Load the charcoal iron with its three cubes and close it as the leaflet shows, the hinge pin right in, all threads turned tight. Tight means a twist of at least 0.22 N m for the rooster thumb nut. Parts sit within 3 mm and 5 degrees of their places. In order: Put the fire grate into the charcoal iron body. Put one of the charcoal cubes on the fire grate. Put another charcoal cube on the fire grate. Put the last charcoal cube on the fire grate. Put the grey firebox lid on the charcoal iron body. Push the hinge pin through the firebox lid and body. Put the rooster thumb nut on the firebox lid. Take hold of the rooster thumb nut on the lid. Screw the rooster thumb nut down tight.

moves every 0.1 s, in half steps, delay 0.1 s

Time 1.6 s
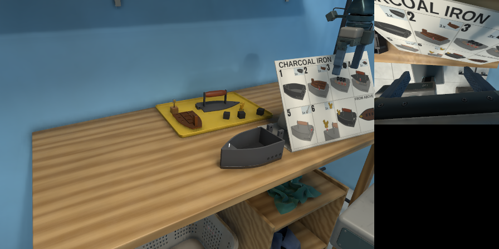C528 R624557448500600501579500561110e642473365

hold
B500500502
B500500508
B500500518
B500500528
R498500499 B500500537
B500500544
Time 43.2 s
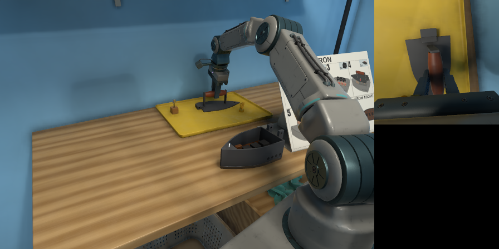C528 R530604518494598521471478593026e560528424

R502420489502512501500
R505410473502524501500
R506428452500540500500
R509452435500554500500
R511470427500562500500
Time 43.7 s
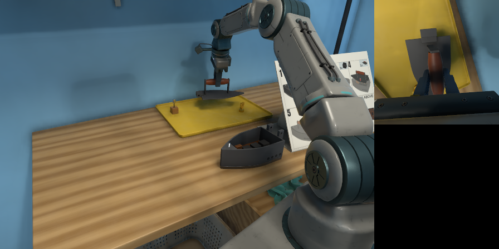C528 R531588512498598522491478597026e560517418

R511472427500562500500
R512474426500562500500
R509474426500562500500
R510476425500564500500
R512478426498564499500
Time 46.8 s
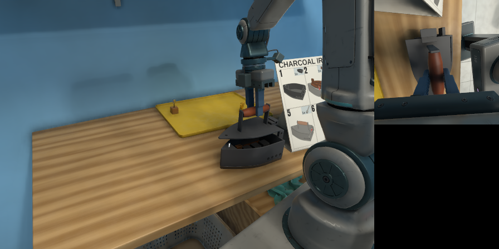C528 R550582422510598482548479415026e560476361

R504496493
R506496490
R506496490
R506496490
R506498490500502500500
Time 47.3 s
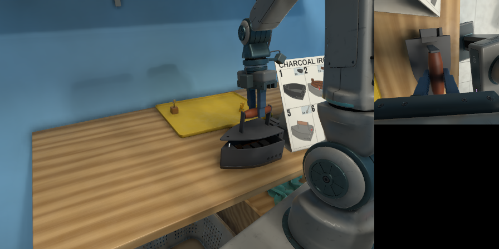C528 R552582420510598482548480415026e561475359

R506498490
R503500490
R502504497
R500506500
R500508500
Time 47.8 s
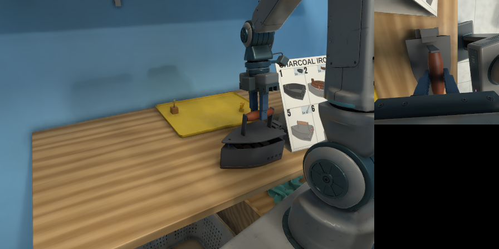C528 R553584418510598482547480414026e562475358

R500508500
R500508500
R500508500
R500506500
R500506500
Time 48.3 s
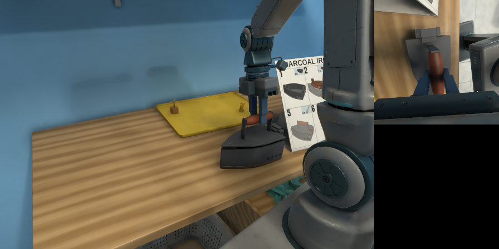C528 R553587418510598482547480414026e561476360

R500504500
R500506500500500500516
hold
hold
hold
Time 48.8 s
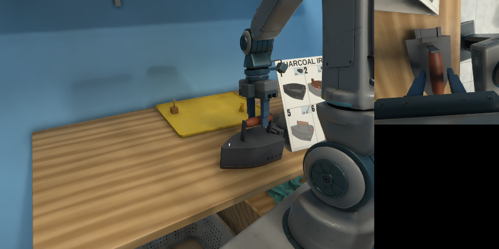C528 R553588418510598482547480414042e560476361

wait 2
R500474500
R496448502
R479436523499504509500
R457450549498508515500
R434482579497512524500
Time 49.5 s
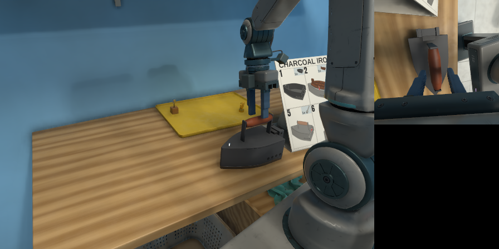C528 R551580419508598482547481414042e562475358

R417512595496512530500
R408528606496514535500
R406530609496516535500
R407530608496516535500
R407528608497516536500
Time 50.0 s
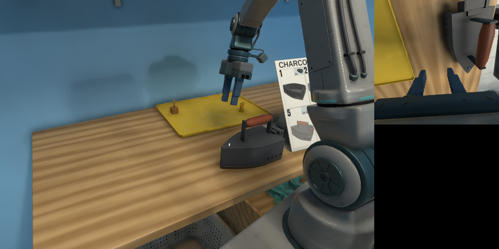C528 R531581443481596479541488410042e554483378

R409528609497516536500
R409528609497518536500
R409528609497518536500
R409528609497516536500
R411526610498516534500
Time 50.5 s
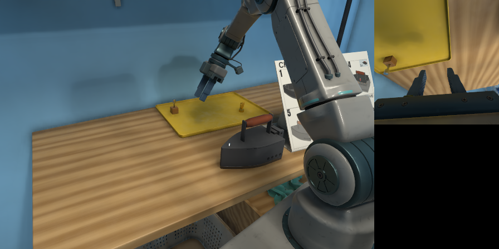C528 R508588470451585480530495405042e550501403

R413526606498516534500
R423522594498516531500
R437518579498514527500
R453512558499510518500
R467508539499506513500
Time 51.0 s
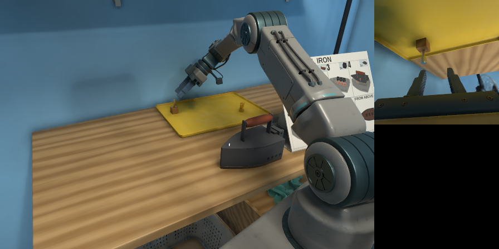C528 R488593494429569485520499402042e549526421

R485504521500504507500
R495502509
hold
hold
hold
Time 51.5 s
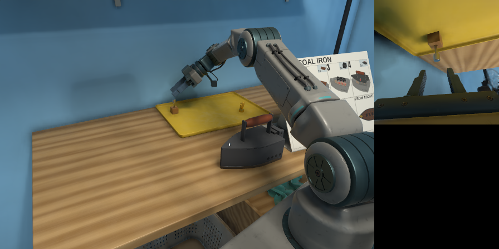C528 R484594499425564487517500401042e549534424

R500516496500500500490
R501532494
R500538496
R501528498
R500516500
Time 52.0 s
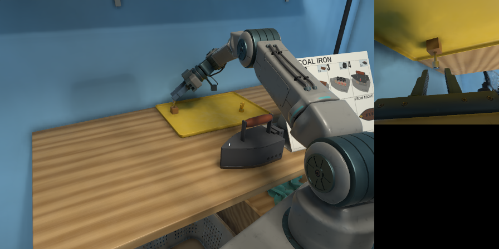C528 R484599499425564487517500401032e549535425

R500506500500500500468
R500502500
hold
hold
R500496500
R500478500
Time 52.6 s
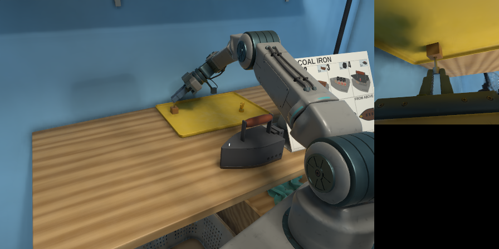C528 R484602499424564487517500401012e549536425

R501454498
R507436488506498501500
R516434473512496500500
R536434444522490502500
R552434417531486502500
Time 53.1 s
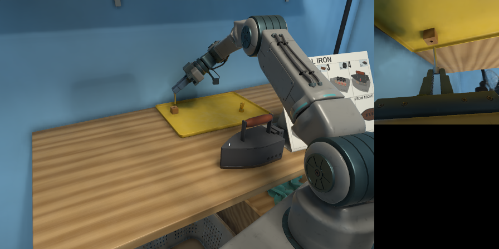C528 R486589495424565489518505402012e550526421

R563434403536484503500
R564434398538482502500
R562436400538482502500
R563436398538482502500
R568440398538482502500
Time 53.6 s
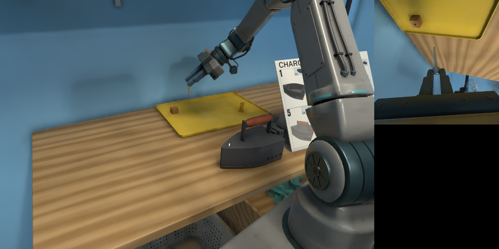C528 R501573471424564500531537412012e561495398

R573446402540482503500
R581456404542480504500
R587466405542480504500
R594480409543480502500
R601492414545480503500
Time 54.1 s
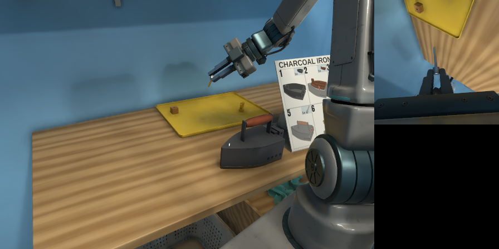C528 R521562446421560511541566437012e570478369

R606506421545480503500
R609514428544480505500
R611524431542480504500
R612530434542482504500
R613536437543482502500
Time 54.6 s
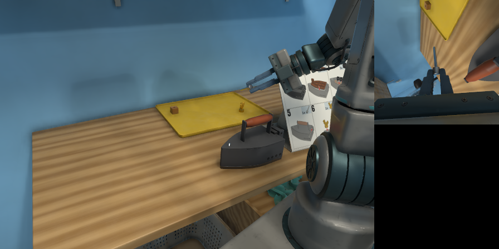C528 R548565427417552520546585474012e575474354

R610542438543482502500
R608552441540482503500
R602564442537482504500
R594580449533484503500
R578590456529488501500
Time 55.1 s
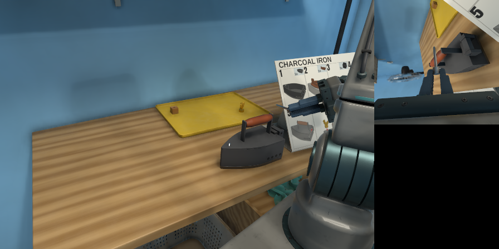C528 R575577411412542524545588512012e587478364

R545592476519492500500
R513588494
R493570503503498499500
R493548503
R497522501
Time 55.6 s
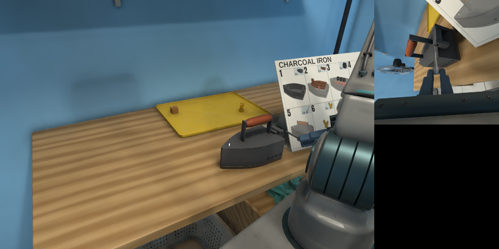C528 R581598407411538524543587525012e606491383

hold
hold
R500500500
hold
R497502501498500499500
R492502502497500498500
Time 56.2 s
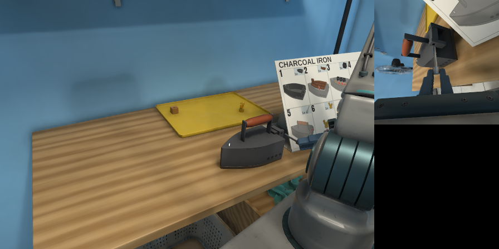C528 R581599407411538524544587524012e607493385

R489500507497500498500
R486500515
R487500522
R487500525
R486500524
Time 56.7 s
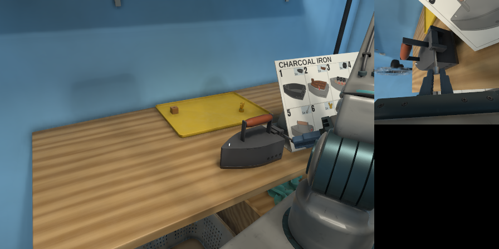C528 R578600410411540523545587523012e605493386

R487500522
R487500522
R488500523
R487500522
R488500521
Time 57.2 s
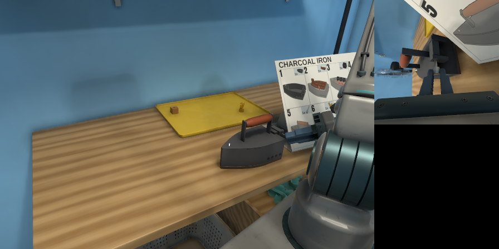C528 R575600416411539523544587523012e603493388

R490500517
R493500512
hold
R498502503
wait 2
R500500500
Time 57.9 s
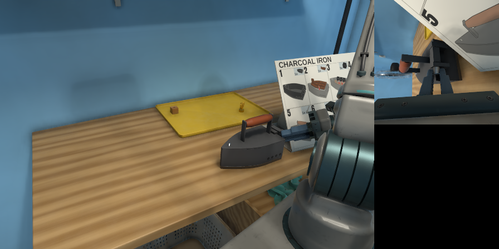C528 R573600419411539523544587523012e602493389

hold
hold
hold
R499500502500500500510
hold
hold
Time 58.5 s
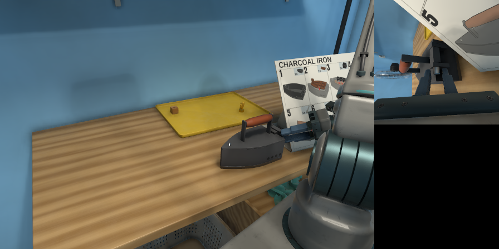C528 R573600419411540523545587523022e602493389

hold
R507494497
R525482494
R541464490501500498500
R548444487501498498500
R527426486504492498500
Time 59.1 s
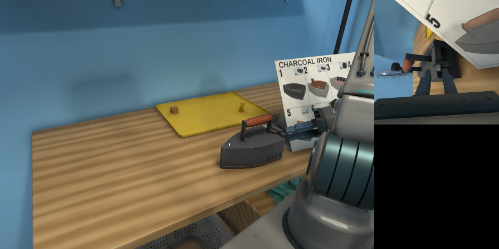C528 R577596418411540523545586523022e602491386

R480414490508486495500
R434410498511482493503
R403414502512478491500
R395422507514474492505
R391430514517470491500
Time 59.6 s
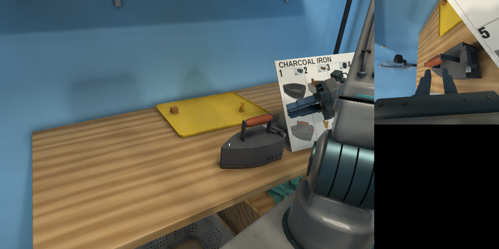C528 R570576417411543516546582534022e588479368

R390440520521464489507
R386452527524458484500
R386464534526454483500
R387478540529452483500
R395488547529450483503
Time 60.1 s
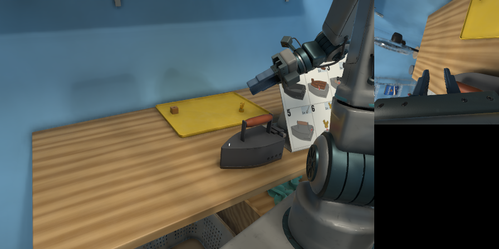C528 R542561422415553495539568562029e575475359

R406498551530448481500
R421506558530448481500
R439512559532448482500
R458518566531450484500
R480526572529450483500
